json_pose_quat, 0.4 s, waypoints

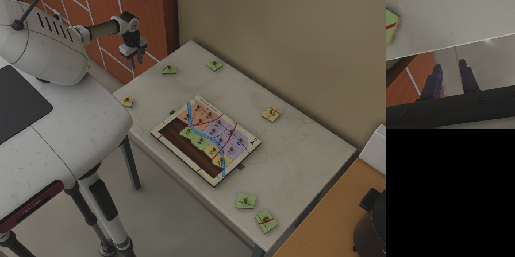R 657 405 50, 0 0 -100, -100 -2 0, 30. Base. Camera -13 -636 1223, 41 42 -81, 71 -71 -1
{"arm": {"position": [0.657, 0.405, 0.050], "rotation": [0.000, -0.715, 0.699, -0.001], "gripper": 0.030}, "base": [0.000, 0.000, 0.000]}

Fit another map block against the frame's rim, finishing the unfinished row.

{"arm": {"position": [0.727, 0.342, 0.058], "rotation": [0.000, -0.543, 0.840, -0.002]}}
